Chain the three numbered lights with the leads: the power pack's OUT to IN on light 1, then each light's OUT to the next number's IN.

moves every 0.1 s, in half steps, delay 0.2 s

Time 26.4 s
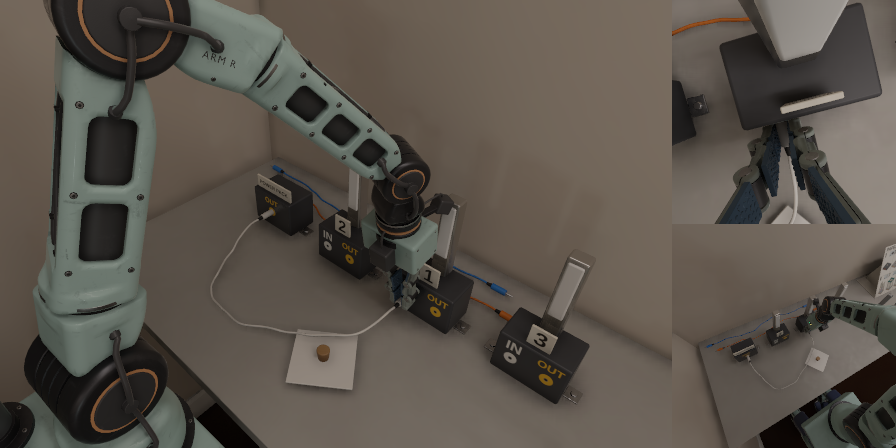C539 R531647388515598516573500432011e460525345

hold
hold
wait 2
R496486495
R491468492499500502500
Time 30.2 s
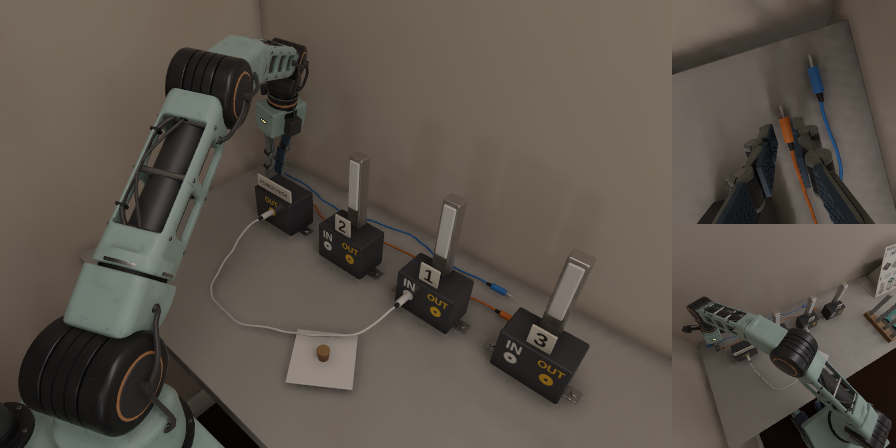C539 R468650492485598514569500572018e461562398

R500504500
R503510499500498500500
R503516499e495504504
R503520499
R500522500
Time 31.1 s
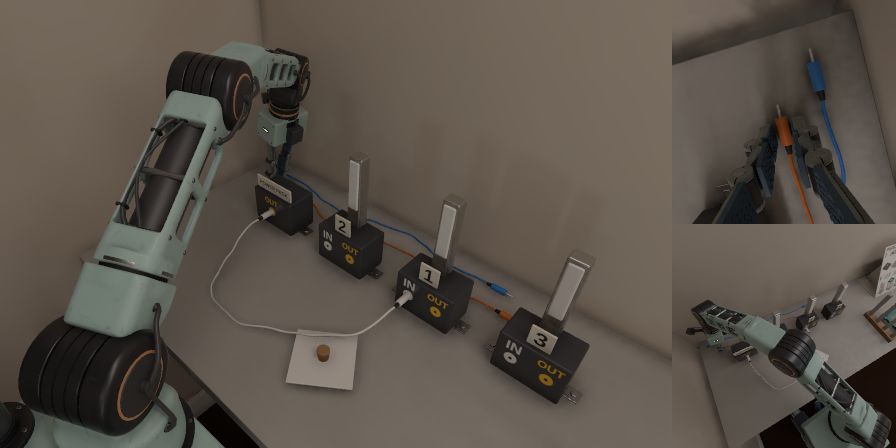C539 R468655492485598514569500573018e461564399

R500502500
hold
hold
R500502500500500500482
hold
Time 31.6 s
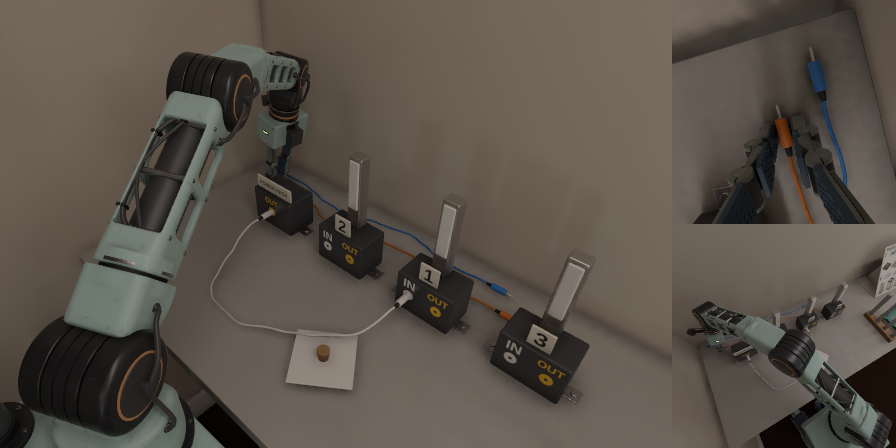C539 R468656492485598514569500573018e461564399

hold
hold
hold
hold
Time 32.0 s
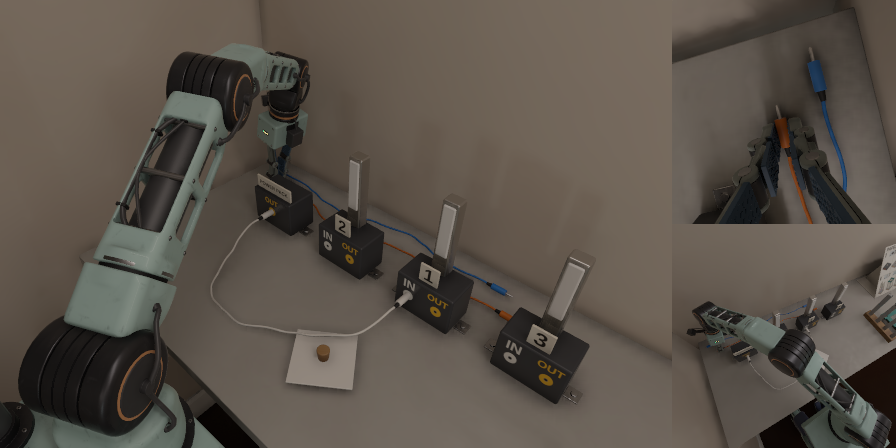C539 R468656492485598514569500573011e461564399

R500494500
R501480498
R508454495500502500500
R519428489500506500500
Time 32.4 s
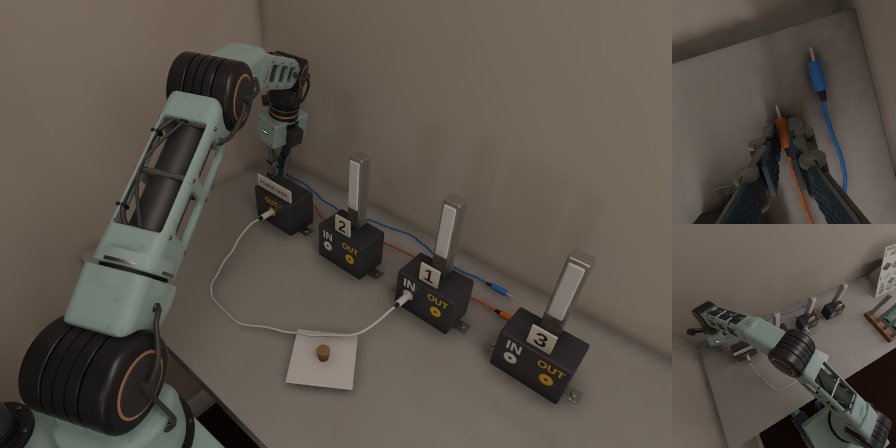C539 R468655492485598514569500573010e461564399

R539414477500512500500
R558416462500518500500
R573428450500524500500
R581440441499526502500
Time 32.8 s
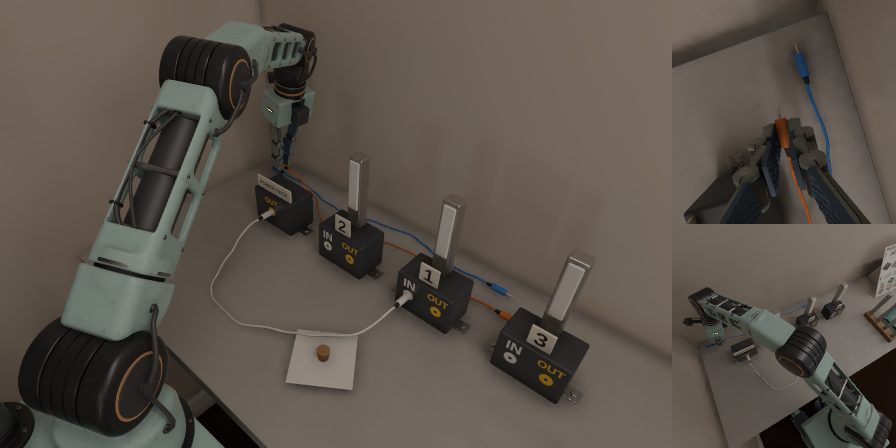C539 R474640488486598516573500568010e462557394

R582452436497526501500
R585458431498526499500
R585460429500526500500
R586462427500528500500
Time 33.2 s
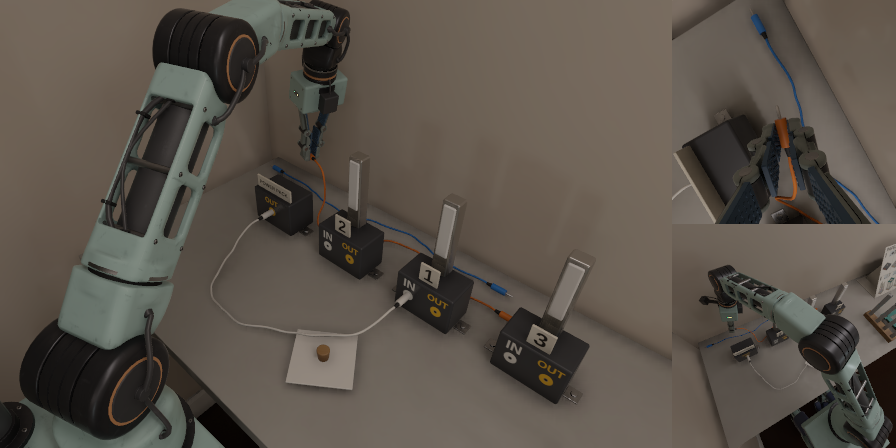C539 R492627475489598518585500552010e466547383

R585468429497526501500
R587468428498526499500
R589472429498526499500
R587472428500528500500
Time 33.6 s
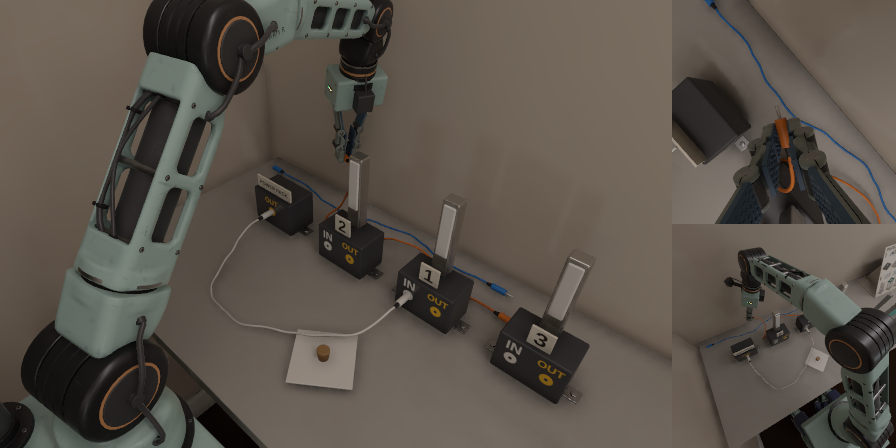C539 R513618457493598520595500531010e470538370

R580480425500530500500
R569484416498532499500
R548494405498534499500
R518506399498534499500
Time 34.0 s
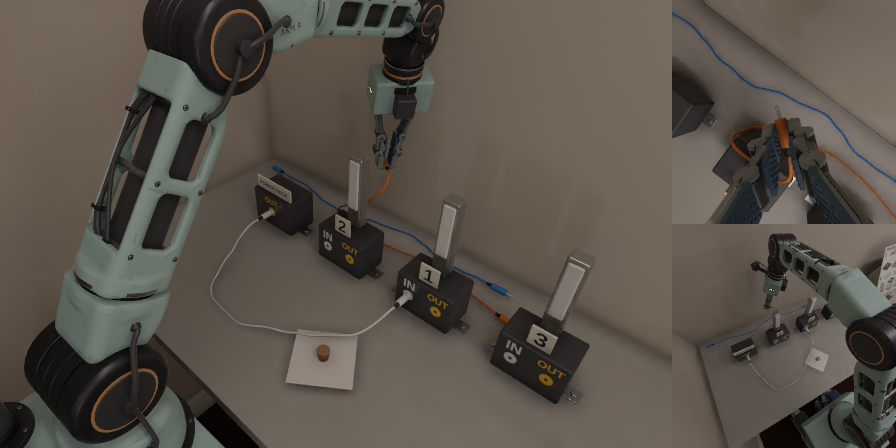C539 R529614442497598521599500512010e472536364

R494516396498534499500
R475524395497534501500
R467532397497534501500
R466536399497532501500
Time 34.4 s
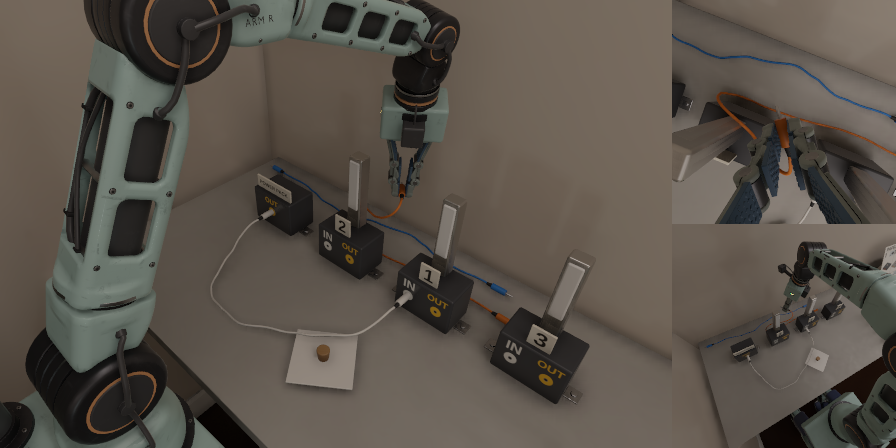C539 R531616417504598521598500483010e462526348

R470540399499532502500
R477542399499532502500
R488546401497532501500
R498552401497534501500
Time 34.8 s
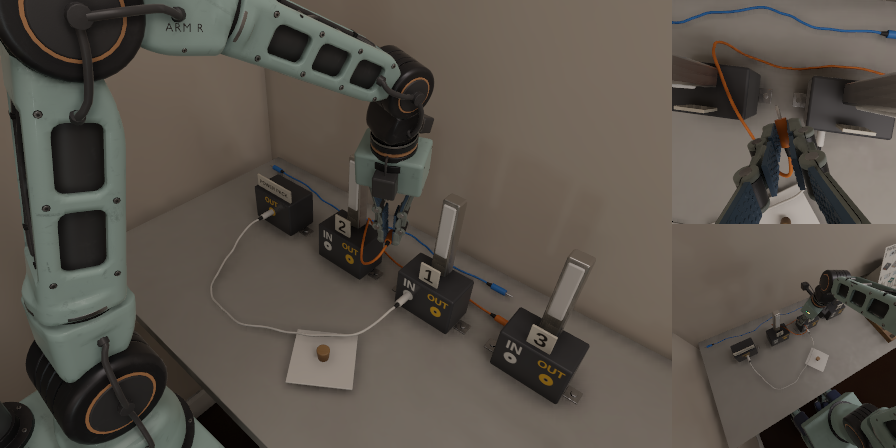C539 R525624397508598521592500462010e454522338

R510556411499532502500
R523562424499528502500
R532562447497524501500
R538554479498516499500
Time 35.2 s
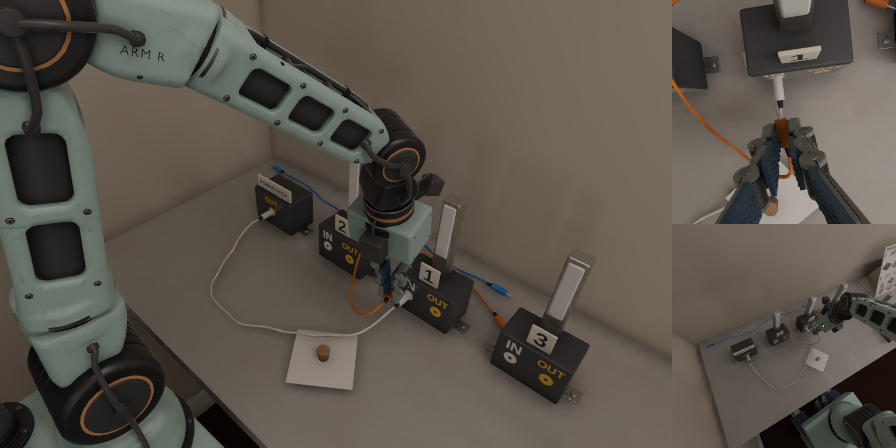C539 R525636377512598518580501440010e449521331

R533540500498508499500
R522526510
R512510510501502498500
hold
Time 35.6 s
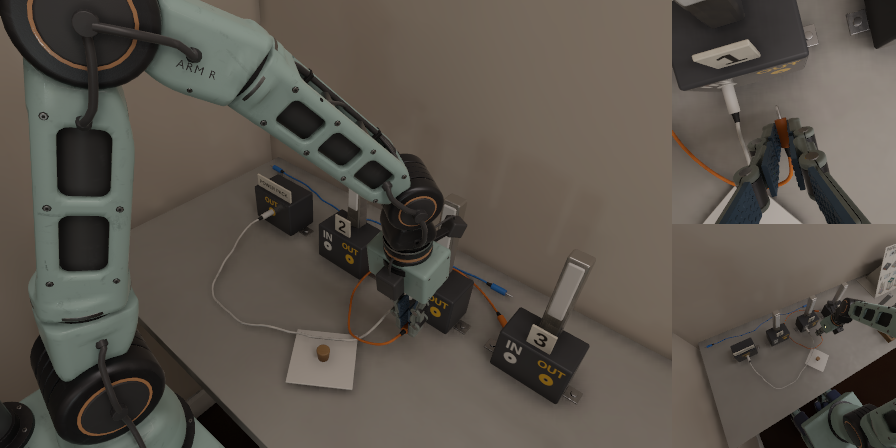C539 R533646373514598515574500432010e458523337

R502500501
hold
hold
hold
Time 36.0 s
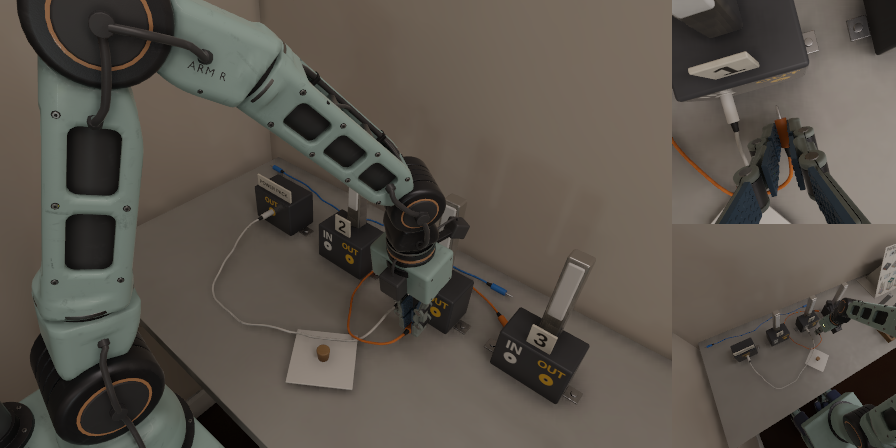C539 R534647374514598516573500432010e460523338

hold
R506500502
R513500502
R519500503
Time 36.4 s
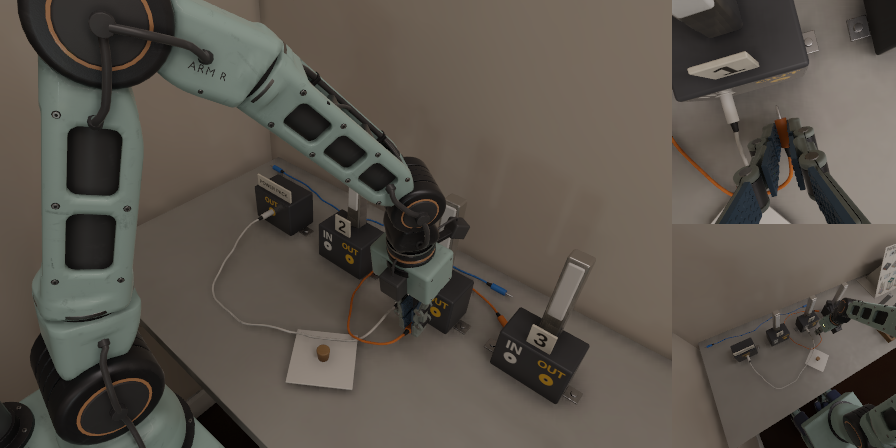C539 R534647374514598516573500432010e460523339

R520500506
R514502507
R509500508
R509500508
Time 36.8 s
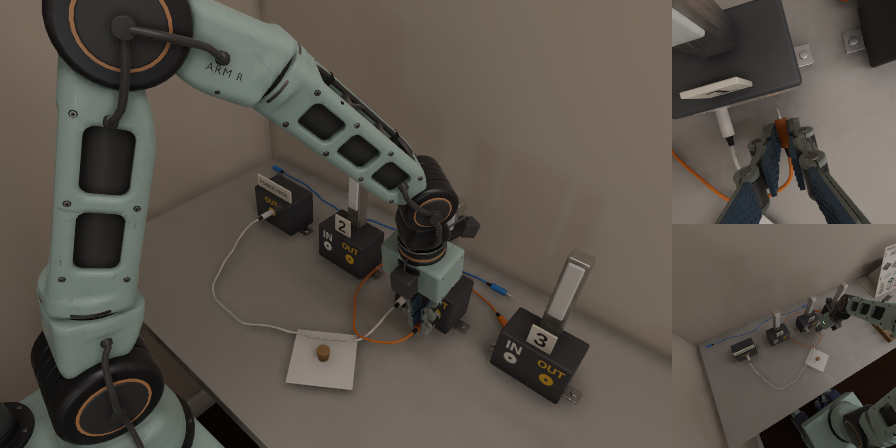C539 R538647374514598516573500432010e462524340

R506500509
R506500509
R507498507
hold
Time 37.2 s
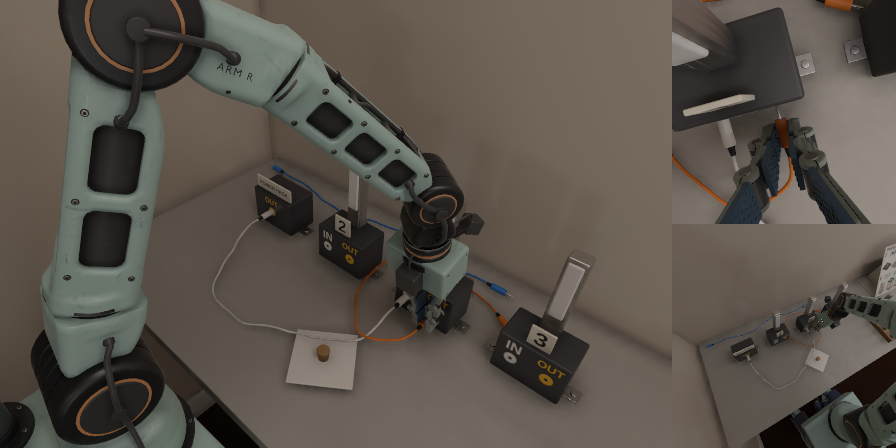C539 R539647376514598516573500432010e464525341

R502500504
hold
hold
R504500505
R508500510
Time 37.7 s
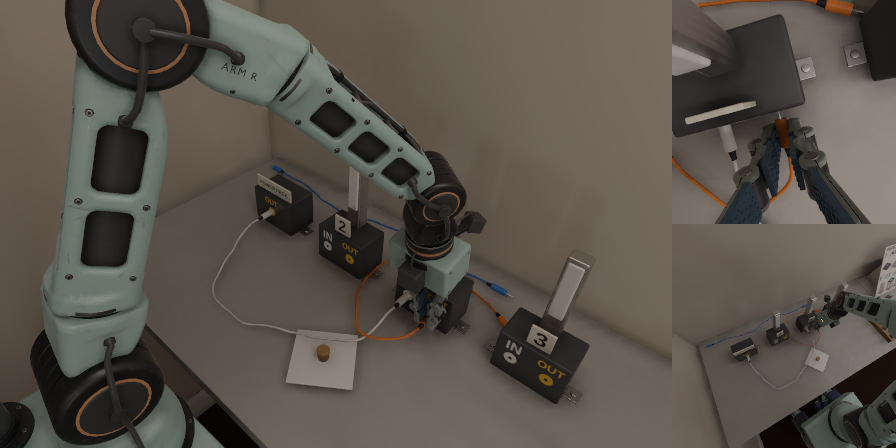C539 R540647377514598515573500432010e465525342

R511500512e505506515
R511500512
R513500516
R513500516
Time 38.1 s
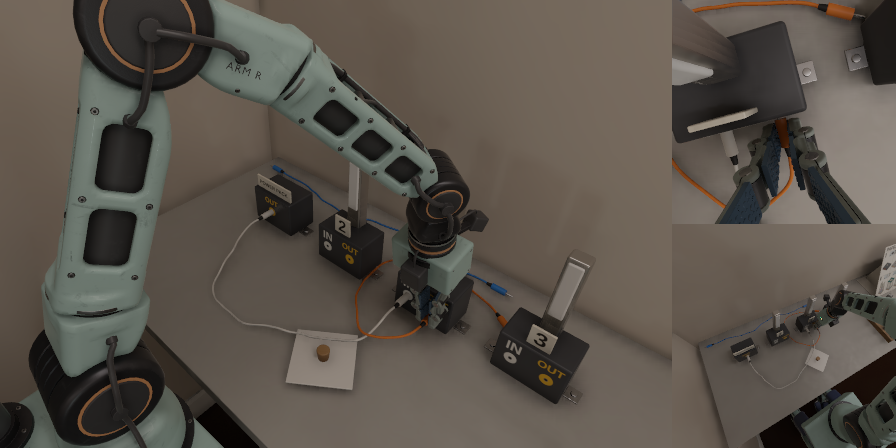C539 R541647378514598515573500432010e465526344

R511500512
hold
hold
R507500507
R502500504
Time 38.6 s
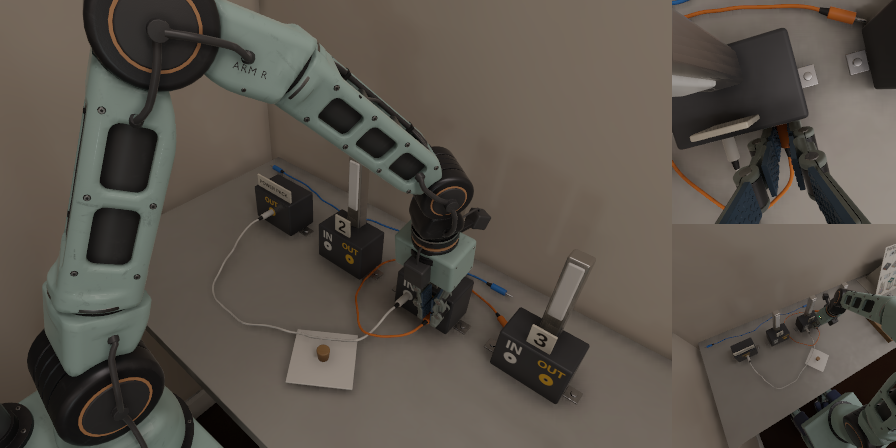C539 R542647379513598514573500432010e466527345

R500500500
R497500498
R495500497
hold
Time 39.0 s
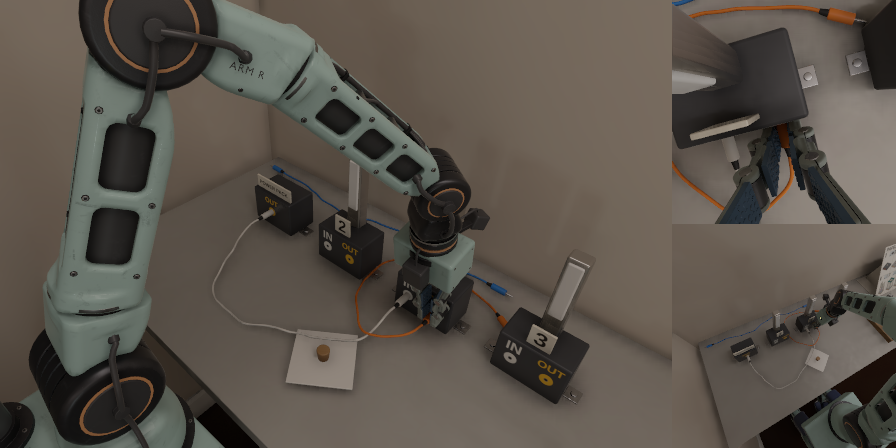C539 R542647379514598515573500432010e466526345

hold
R500500500500500500500
hold
hold
hold
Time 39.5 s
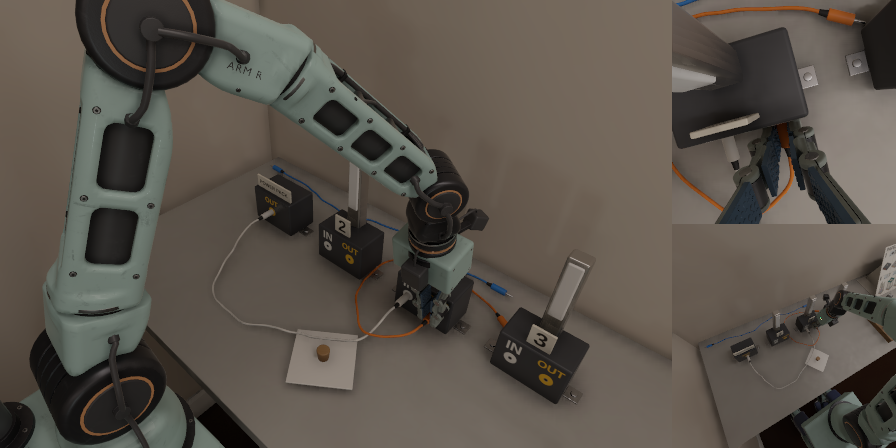C539 R542647379515598516573500432010e465526344

R498500499500500500517
hold
hold
hold
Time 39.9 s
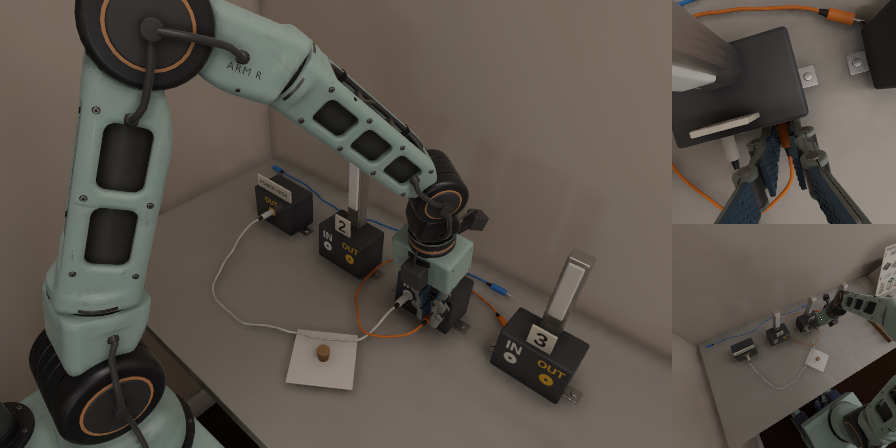C539 R541647378515598516573500432016e465526344

hold
hold
R498486496499500502500
R495470490499502502500
R491448480500512500500
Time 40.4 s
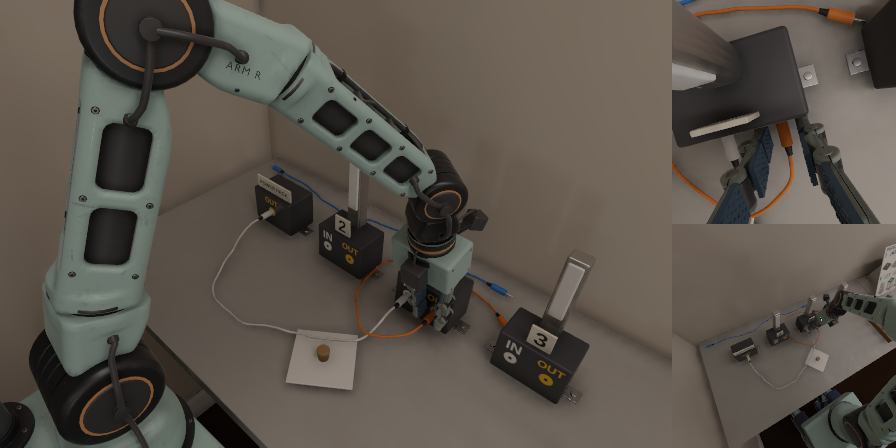C539 R541647378515598516573500432028e465526344

R494436477500526500500
R504440476500544500500
R516454479499558502490
R527468484499566502500
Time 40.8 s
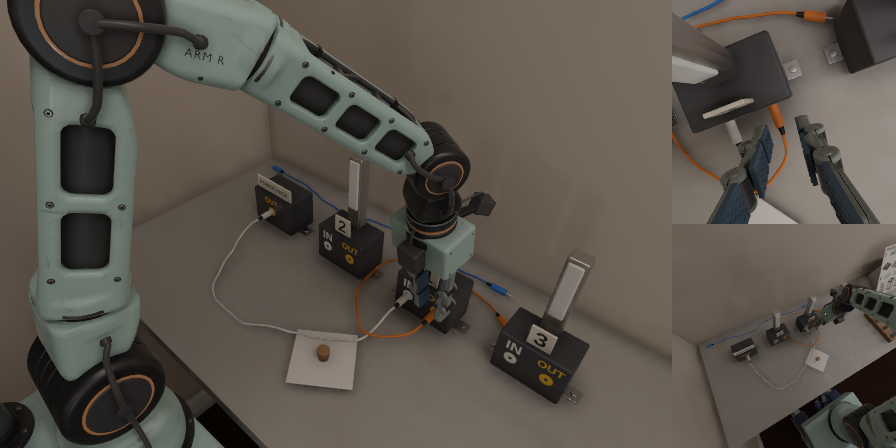C539 R540635374517598514563500422028e458523339

R533478493499568502500
R537482505500568500500
R543482514498568499500
R546482521498566499500
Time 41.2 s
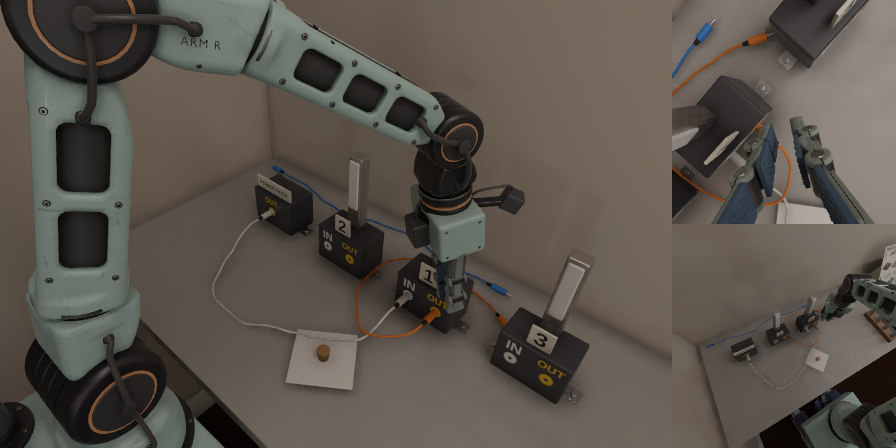C539 R546629371520598504518500402018e457523339

R547486526500564500500
R550492530500564500500
R551500531500564500500
R549508527500566500500
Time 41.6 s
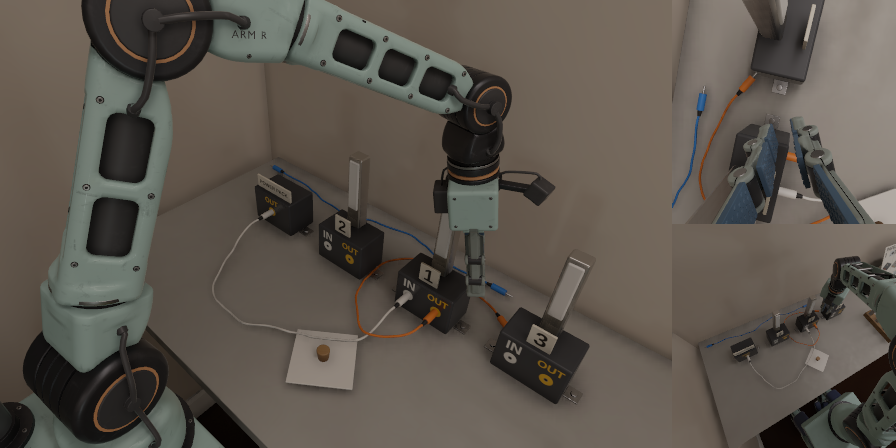C539 R556625376520598493469500405018e464527350

R545518522501564498500
R544532517501564498500
R539544513500562500500
R533558507500554500500
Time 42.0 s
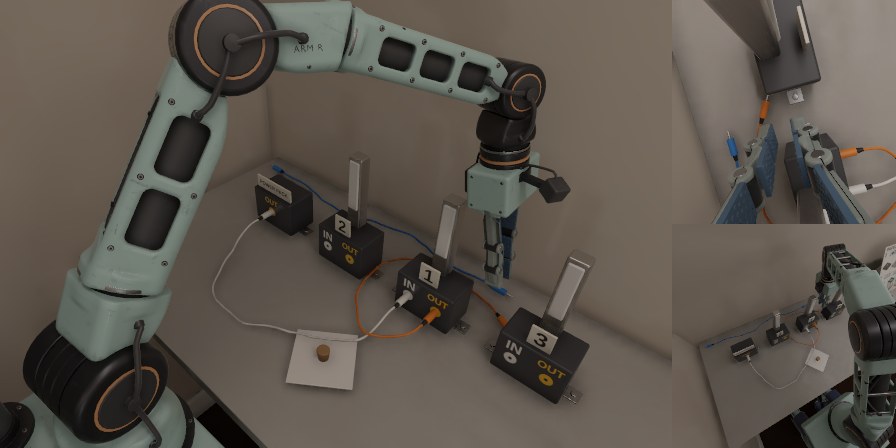C539 R567627382514598485428500431018e474537364

R528568504501544498500
R521568497501532498500
R512562496501518498500
R505544496500508500500
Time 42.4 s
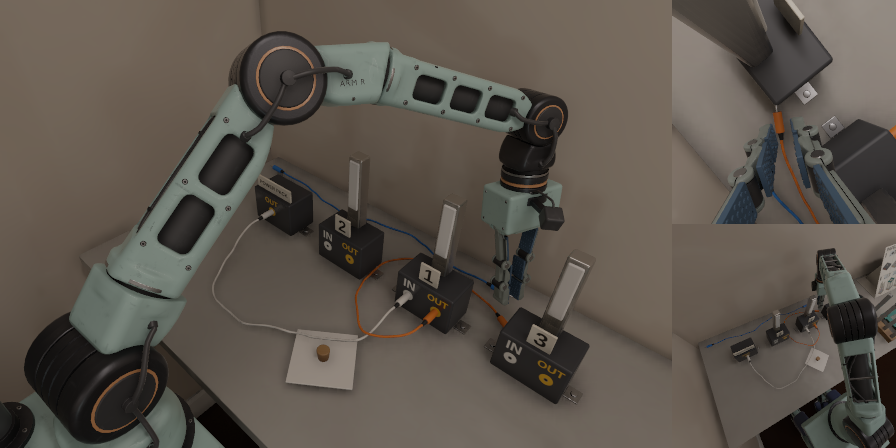C539 R574640383507598481407500463018e486550373

R501528498
R500512500
hold
hold
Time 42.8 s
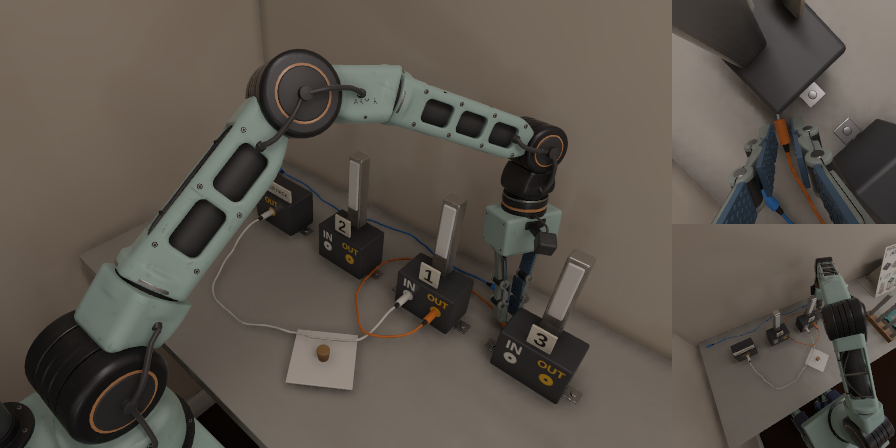C539 R575649383506598480405499469018e489555376

hold
R502506501
R505512503501502498500
R506518506
R504520505500502500500
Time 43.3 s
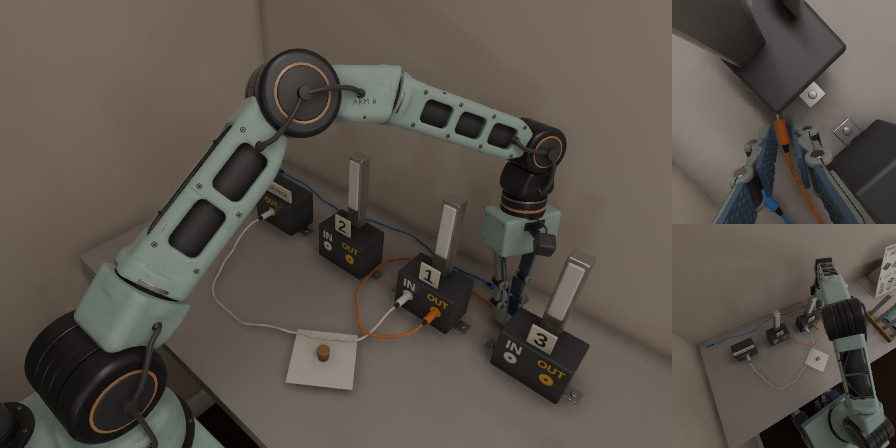C539 R575650383506598480405500468018e489555376

R502522504
R500520500
R498516499
R500510500
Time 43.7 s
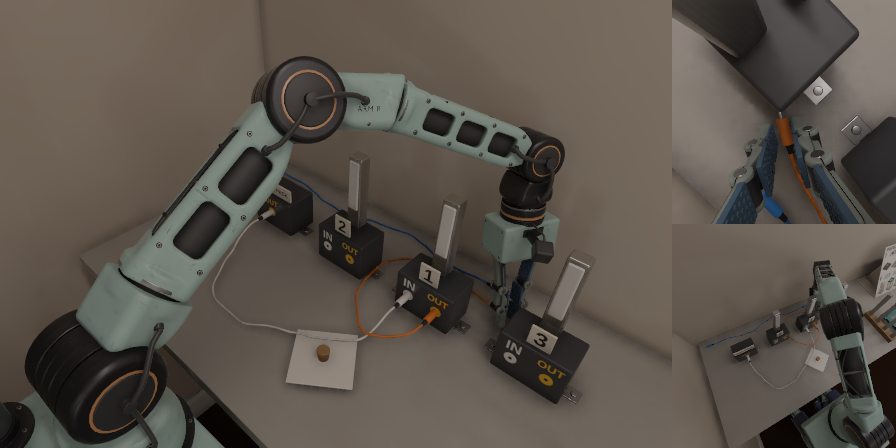C539 R576654384506598480405500470018e491558377

hold
hold
R500508500500500500491
R500508500500500500491
R500508500500500500492
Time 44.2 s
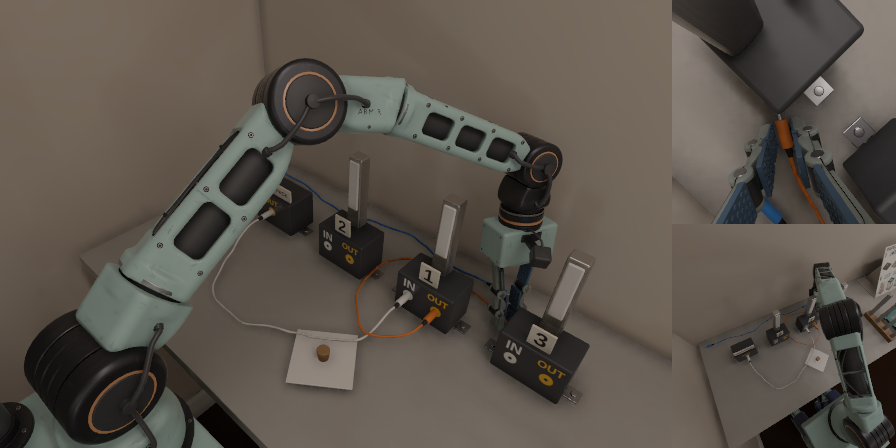C539 R576655384506598481405500470018e491558377

R499506502499500502494
R499506502499500502494
R500506500500500500494
hold
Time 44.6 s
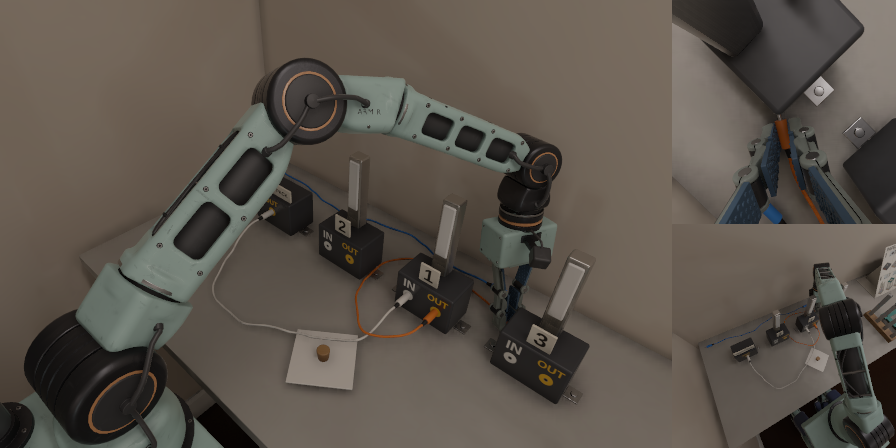C539 R576656384506598481405500470011e491558377

hold
R499498502
R501486503
R499458509500498500500
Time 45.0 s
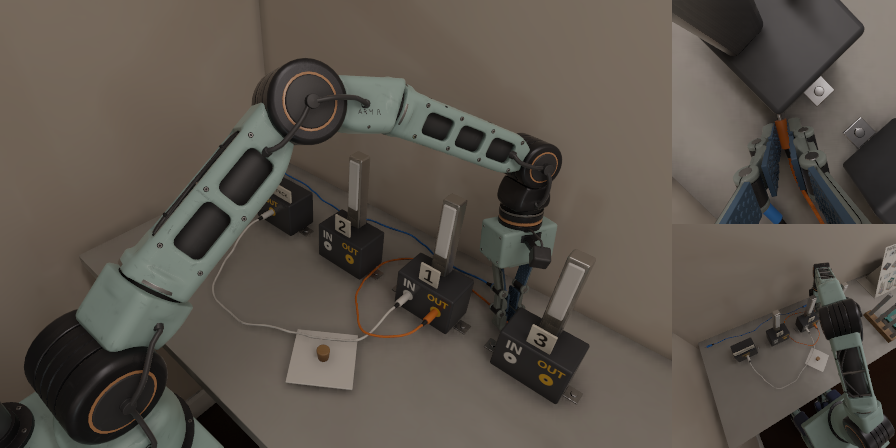C539 R576656384507598481405500470011e491558377

R495430518500492500500
R486422536500482500500
R476430558498472499500
R464444574497464501500
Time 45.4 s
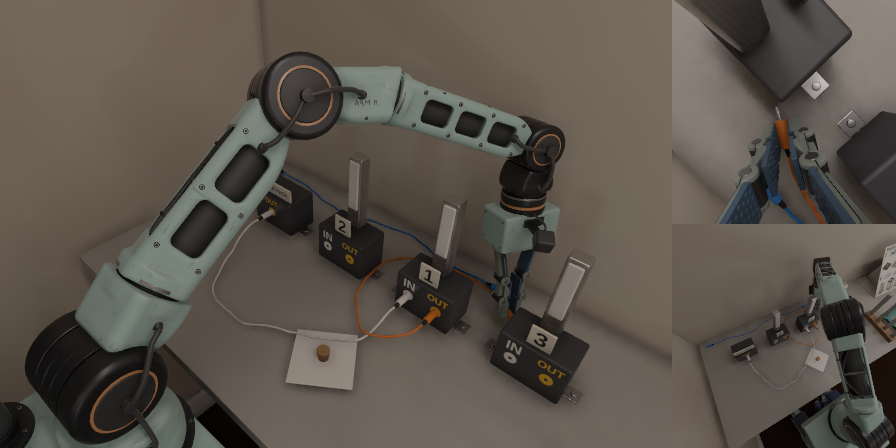C539 R575647386507598481405500467010e489555376

R455458580499458502500
R448468573502456501500
R437472564500454500500
R428472551500450500500
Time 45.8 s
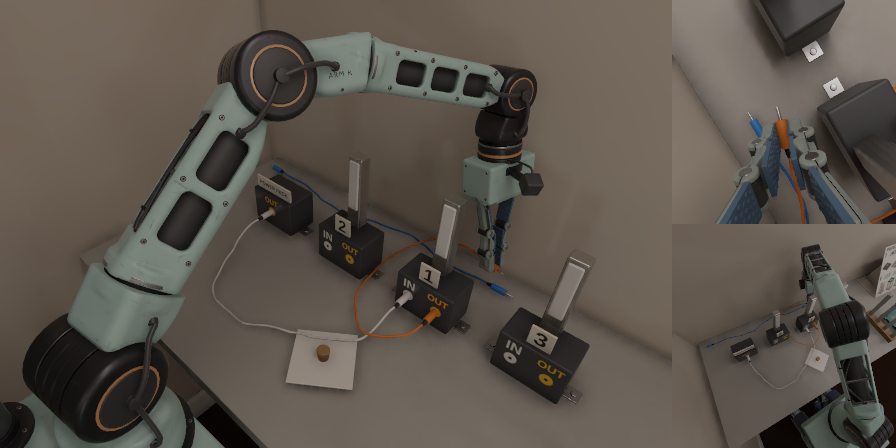C539 R568634401512598482417500444010e481550377

R427476536500450500500
R421480518502448501500
R420484503501446503500
R418490490499448502500
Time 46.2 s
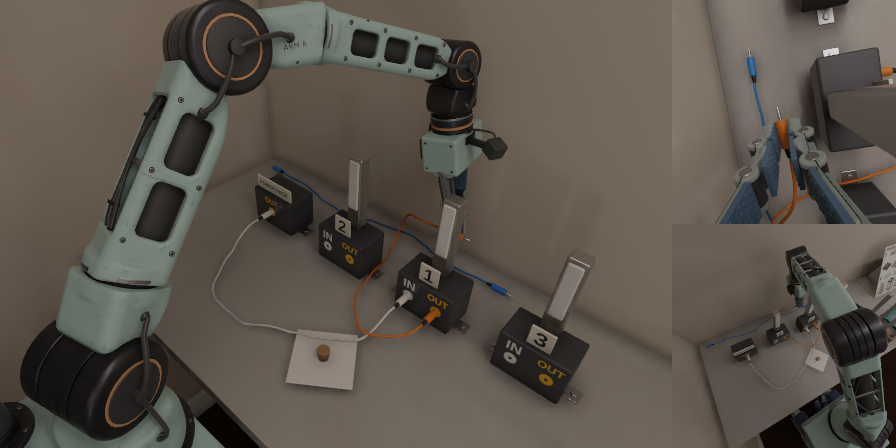C539 R553629412518598488443500418010e469541374

R418494480499450502500
R414498475500450500500
R410502473500452500500
R411508475499452502500
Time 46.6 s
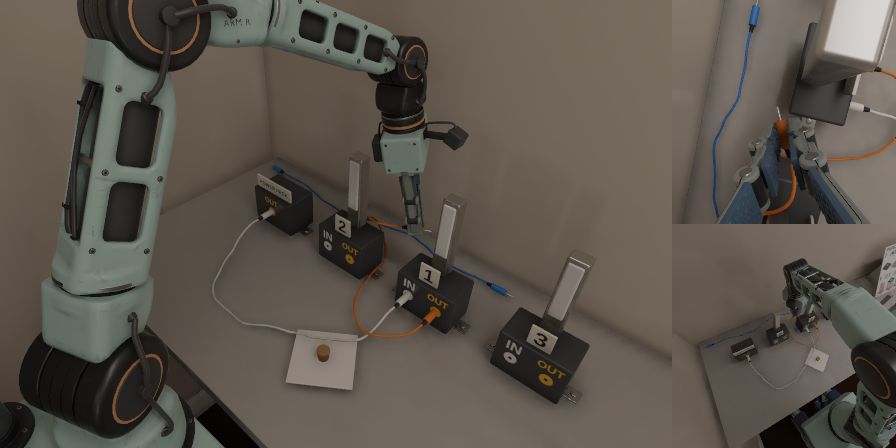C539 R535626411521598496480500402010e457529360

R410512480499452502500
R411516487499452502500
R411522494499454502500
R412530503499454502500
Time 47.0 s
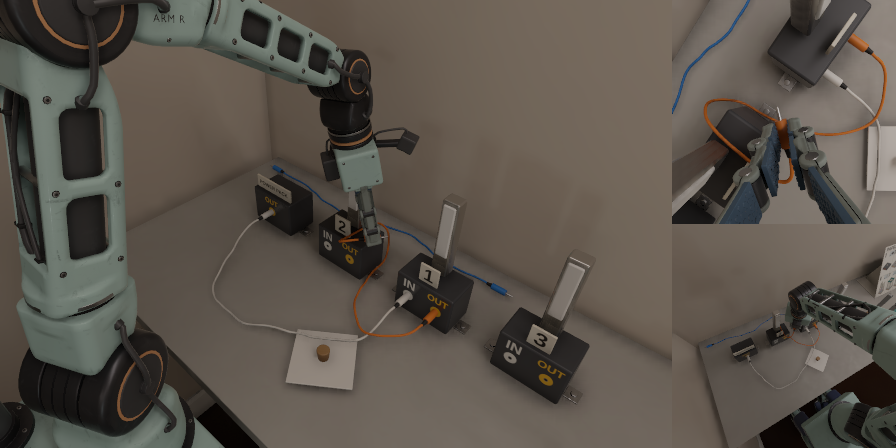C539 R516628406522598504517500401010e448522343

R414536508499452502500
R422542514499454502500
R433548523499458502500
R457548529499466502500
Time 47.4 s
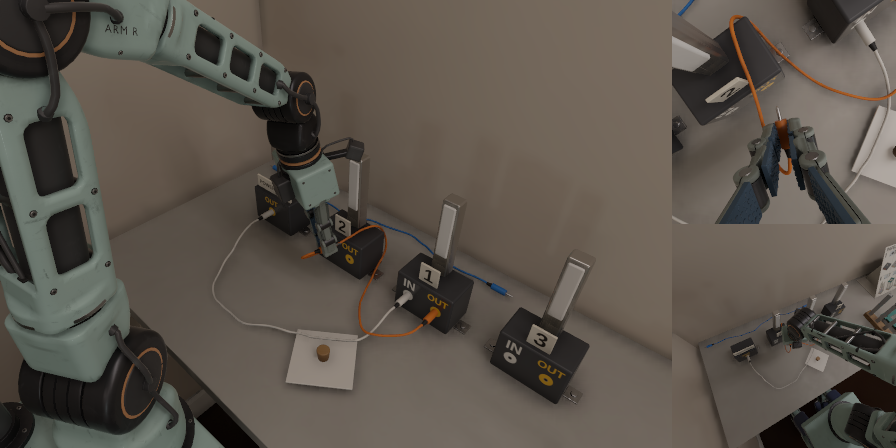C539 R496634406519598511551500414010e444520334

R484548535501476503500
R504538534501486503500
R511522524
R508510513
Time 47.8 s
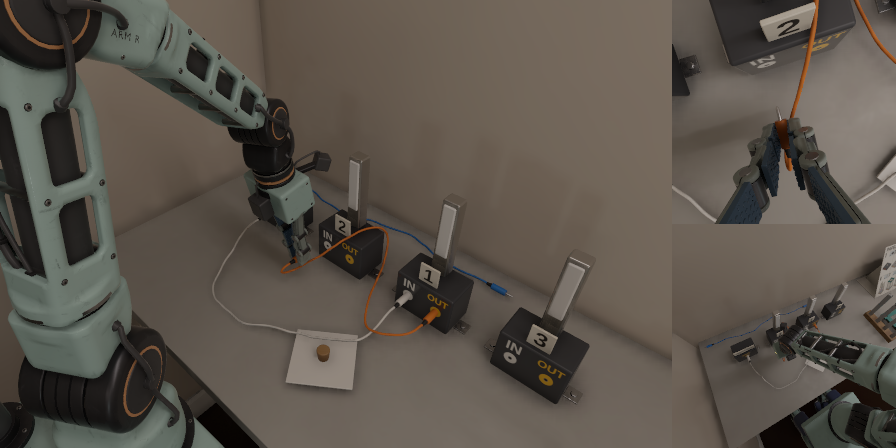C539 R487645412515598514572499430010e445521341

R504504505
hold
hold
hold
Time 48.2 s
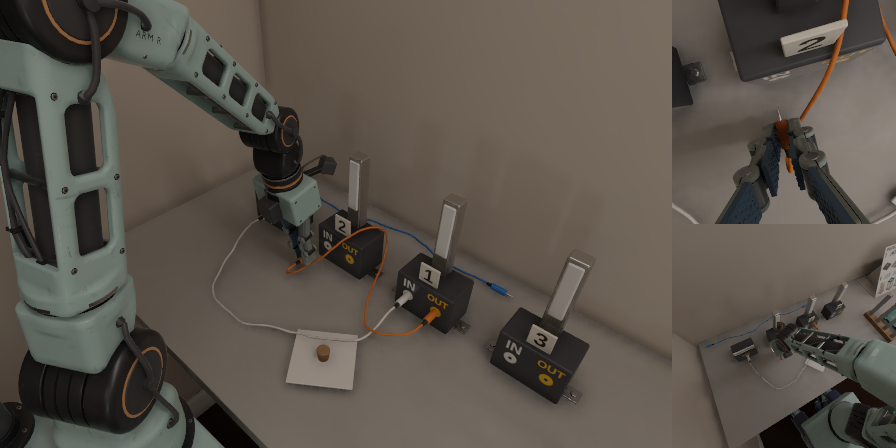C539 R488648416514598515573500432010e446523346

R509498501
R517496504
R520496506
R520498506
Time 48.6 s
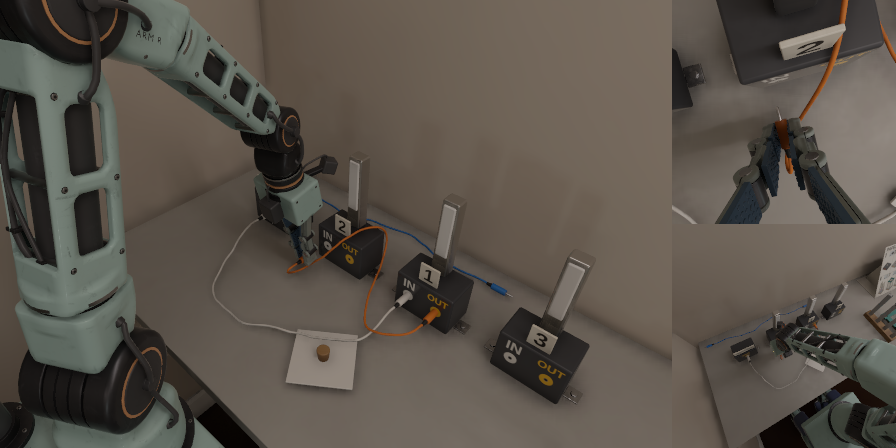C539 R490648416514598515573500432010e446523346

R516498508
R511500509
R509500508
R509500508
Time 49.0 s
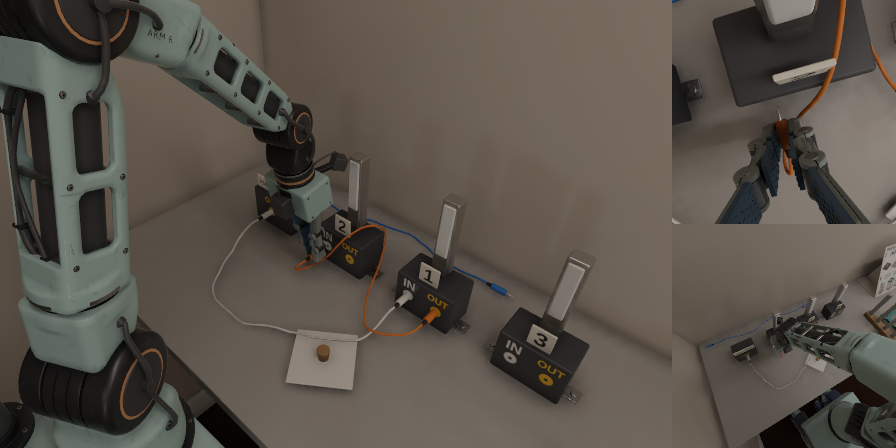C539 R493647417514598515573500432010e448523348

R507500507
R505500508
hold
hold
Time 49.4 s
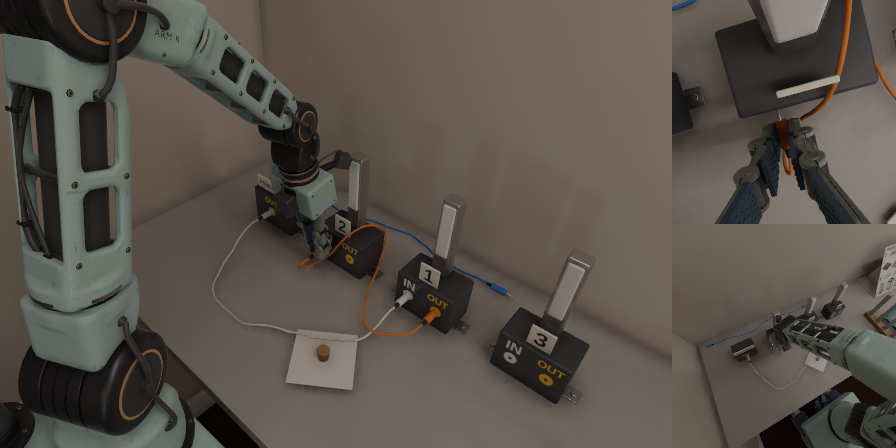C539 R495647419514598515573500432010e448524350

hold
R506498506
R510498511
R513500513
R513500516
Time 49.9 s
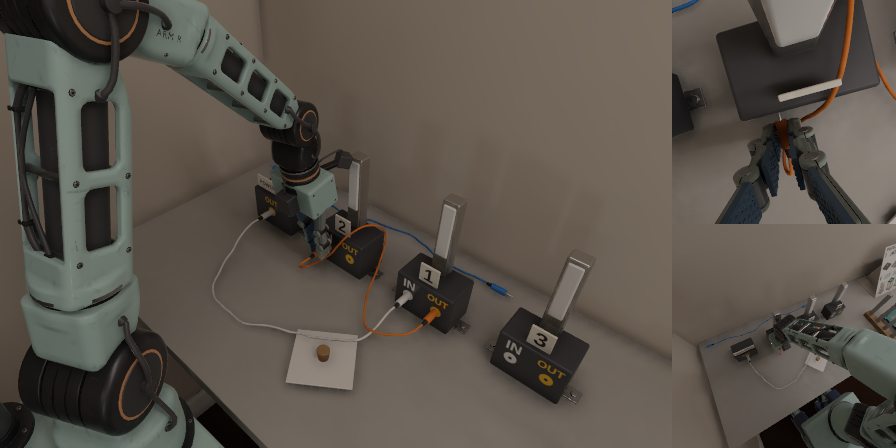C539 R495647419514598514573500432010e449524351

R515500517
R517500518504500498500
R517500518
hold
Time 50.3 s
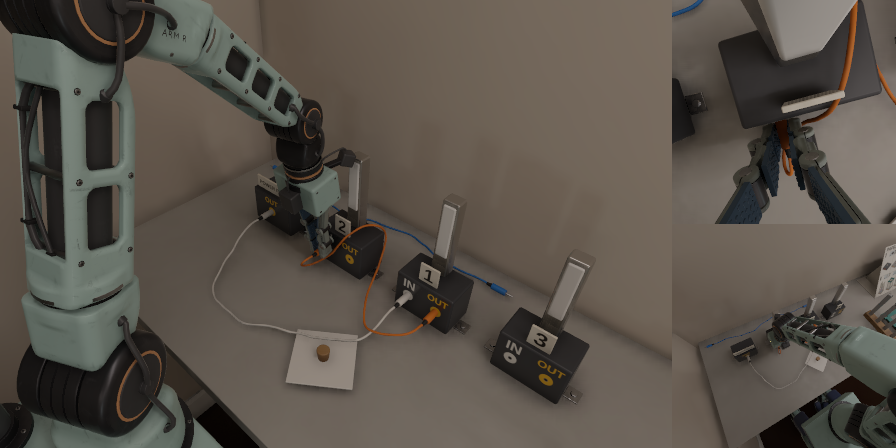C539 R496647420513598513573499432010e450525353

hold
hold
R506500509
R504500505
R500500500
